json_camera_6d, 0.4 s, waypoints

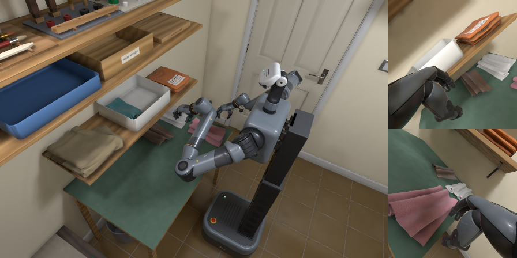R 228 -94 1878, -13 69 71, -98 -20 2, 50, tips 17 13 124, 27 80 125, 6 80 125, -16 80 121. L -60 -66 1458, -18 64 75, 80 54 -27, 47, tips 17 -15 123, 26 -78 125, 6 -79 125, -15 -79 121. Base. Camera 1365, 7 -70 -71
{"right": {"position": [0.228, -0.094, 1.878], "rotation": [-0.154, 0.698, -0.699, -0.980, -0.197, 0.018], "gripper": 0.050, "thumb": [0.017, 0.013, 0.124], "index": [0.027, 0.080, 0.125], "middle": [0.006, 0.080, 0.125], "ring": [-0.016, 0.080, 0.121]}, "left": {"position": [-0.060, -0.066, 1.458], "rotation": [0.573, -0.554, 0.603, 0.800, 0.537, -0.267], "gripper": 0.047, "thumb": [0.017, -0.015, 0.123], "index": [0.026, -0.078, 0.125], "middle": [0.006, -0.079, 0.125], "ring": [-0.015, -0.079, 0.121]}, "base": [0.000, 0.000, 0.000]}

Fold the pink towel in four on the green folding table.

{"right": {"position": [0.240, -0.107, 1.893], "rotation": [-0.154, 0.699, -0.698, -0.980, -0.197, 0.019], "gripper": 0.050, "thumb": [0.017, 0.013, 0.124], "index": [0.026, 0.080, 0.125], "middle": [0.006, 0.080, 0.125], "ring": [-0.015, 0.080, 0.121]}, "left": {"position": [0.030, -0.017, 1.585], "rotation": [0.597, -0.540, 0.594, 0.792, 0.518, -0.324], "gripper": 0.047, "thumb": [0.017, -0.016, 0.123], "index": [0.027, -0.078, 0.125], "middle": [0.006, -0.079, 0.125], "ring": [-0.016, -0.079, 0.121]}, "base": [0.000, 0.000, 0.000]}
